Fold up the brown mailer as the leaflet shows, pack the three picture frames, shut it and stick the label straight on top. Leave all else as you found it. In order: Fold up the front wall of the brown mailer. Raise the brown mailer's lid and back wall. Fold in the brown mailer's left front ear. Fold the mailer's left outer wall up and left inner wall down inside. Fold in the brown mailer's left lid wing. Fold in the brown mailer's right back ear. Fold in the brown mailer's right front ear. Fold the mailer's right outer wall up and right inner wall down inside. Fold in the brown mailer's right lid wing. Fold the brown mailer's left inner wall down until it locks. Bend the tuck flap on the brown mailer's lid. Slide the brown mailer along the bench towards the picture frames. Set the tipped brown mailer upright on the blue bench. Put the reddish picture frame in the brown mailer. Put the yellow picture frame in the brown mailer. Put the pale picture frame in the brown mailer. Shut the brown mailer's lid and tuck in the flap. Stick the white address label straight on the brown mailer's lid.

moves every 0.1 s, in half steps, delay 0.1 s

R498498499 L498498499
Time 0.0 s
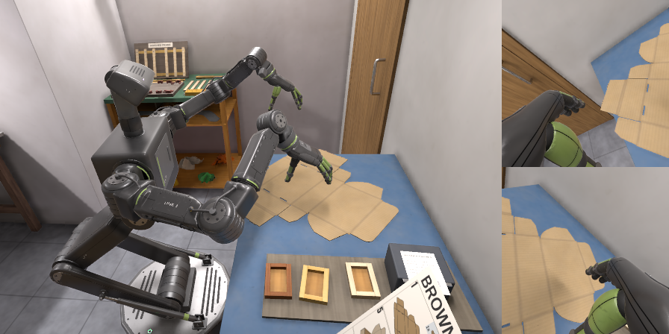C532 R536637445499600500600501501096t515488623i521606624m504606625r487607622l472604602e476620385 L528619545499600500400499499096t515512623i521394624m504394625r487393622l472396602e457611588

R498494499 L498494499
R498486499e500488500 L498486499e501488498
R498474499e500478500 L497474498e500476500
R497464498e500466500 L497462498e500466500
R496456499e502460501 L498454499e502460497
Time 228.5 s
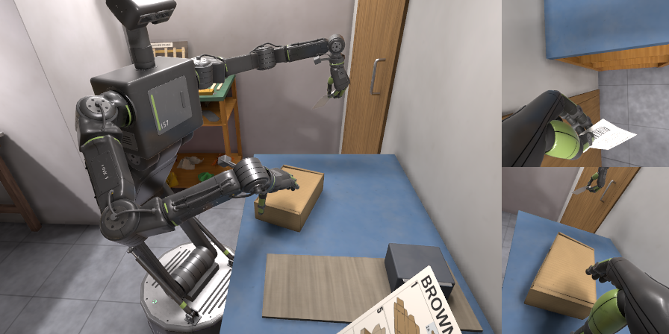C532 R508639426500597523563482575096t515488623i521606624m504606625r488607621l472604602e424613378 L582623586481580557453441566000t515458623i522448625m504445624r488450622l472448609e510578585

hold
hold
hold
R497498501 Lt501491497m501504498
hold
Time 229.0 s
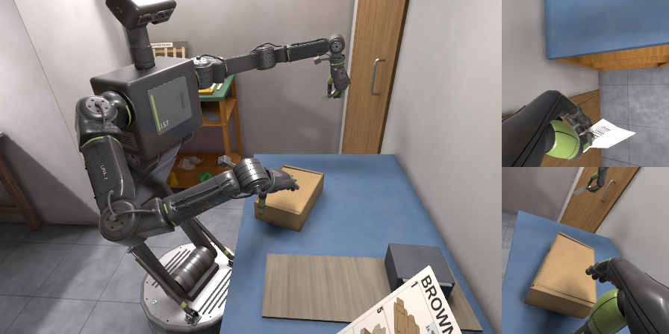C532 R508639426500597523563482575096t515488623i521606624m504606625r488607621l472604602e424613378 L582622585481580557453441566000t515458623i522448625m504445624r488450622l472448609e510578585

hold
hold
hold
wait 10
L483498472503516499500
L466498443504532501500
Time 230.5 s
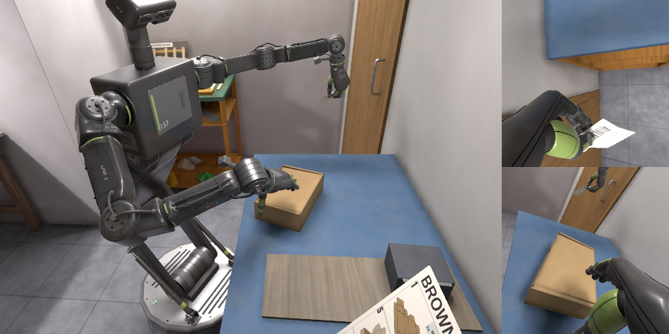C532 R508639426500597523563482575096t515488623i521606624m504606625r488607621l472604602e424613378 L582622585481580557454441567000t515458623i522448625m505445624r488450622l472448609e509578586

L460498431504540501500
L460500431504540501500
L461500432504540501500
L461500432503540502500
L461500432503538502500
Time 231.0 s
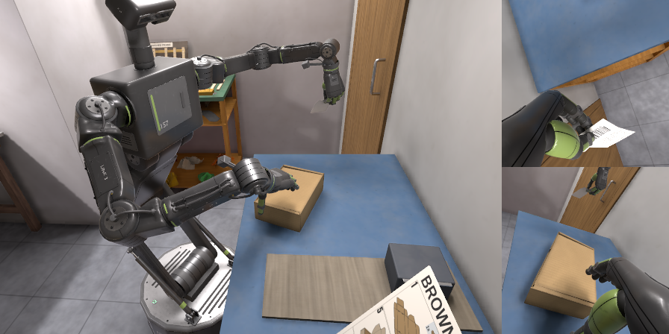C532 R508639426500597523563482575096t515488623i521606624m504606625r488607621l472604602e424613378 L574623569502577564478438575000t515458623i522448625m505445624r488450622l472448609e506578590

L460500434504538501500
L462500435504540501500
L463500434504540501500
L463500434503538502500
L462498435503538499500
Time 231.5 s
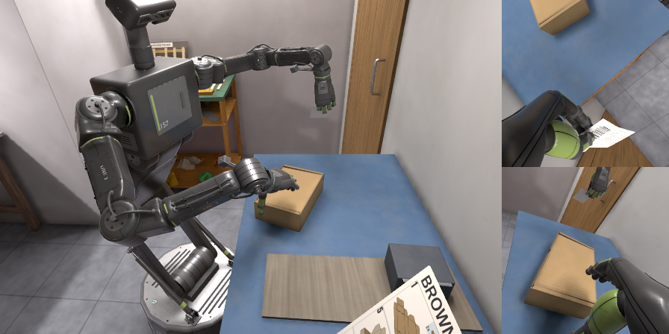C532 R508639426500597523563482575096t515488623i521606624m504606625r488607621l472604602e424613378 L565624551524575562507435576000t515458623i522448625m505445624r488450622l472448609e506579589

L462500435503538499500e510500490
L462500435504540498500t502491497i498507497e515496486
L462500435504540498500e515500481
L462500438502538497500
L464498436502538497500
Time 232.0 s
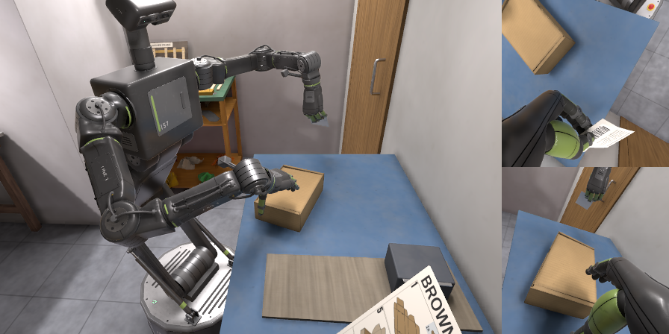C532 R508639426500597523563483575096t515488623i521606624m504606625r488607621l472604602e424613378 L557624533546572551533432566000t515458623i520448625m505446624r488450622l472448609e509580586

L464500436504540498500
L464500436504540498500
L462500438502538497500
L462500438502538497500
L462500438504540498500
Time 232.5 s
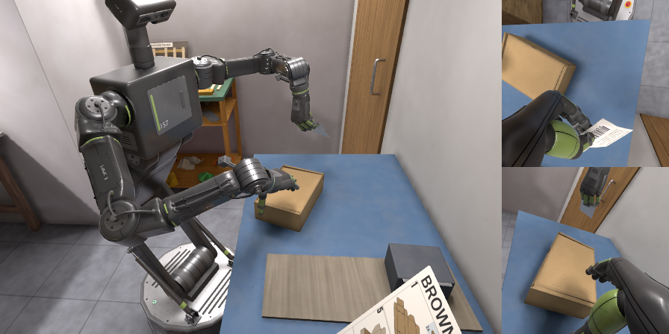C532 R508639426500597523563482575096t515488623i521606624m504606625r488607621l472604602e424613378 L548625515564570533552430548000t515458623i520448625m505446624r488450622l472448609e514581579

L465500437504540498500
L465500437502540497500
L465500437502538497500
L464500439501538496500e519500458
L465500437499540494500
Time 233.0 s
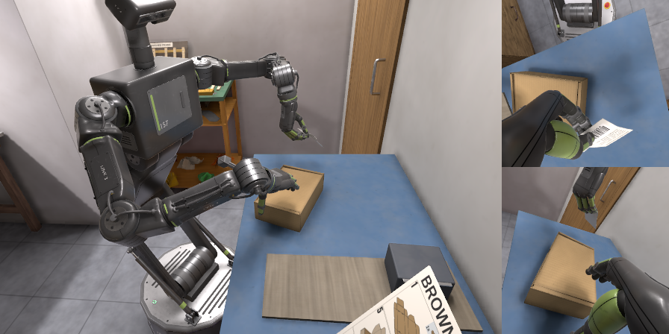C532 R508639426500597523563482575096t515488623i521606624m504606625r488607621l472604602e424613378 L539625495574567506565427521000t515458623i520448625m505446624r488450622l472448609e521583566

L467500439499540494500
L467500439501540496500
L466500440501540496500
L467500439499540497500
R497502501 L467500439499540497500
